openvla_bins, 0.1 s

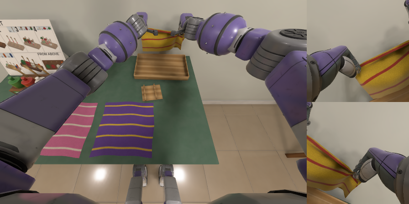R 158 -417 600, 2 -9 100, 3 -100 -9, 0, tips 15 31 124, 21 45 124, 3 43 124, -13 47 122. L -49 -425 603, 2 -9 100, -3 100 9, 0, tips 13 -44 122, 17 -51 125, 3 -44 123, -12 -47 121. Base. Head 0 60. Camera 521, 0 -50 -87

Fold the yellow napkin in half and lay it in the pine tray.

128 129 130 128 128 128 0 128 128 128 128 128 128 128 128 128 128 128 128 128 129 130 128 128 128 0 128 128 128 128 128 128 128 128 128 128 128 128 128 128 128 128 128
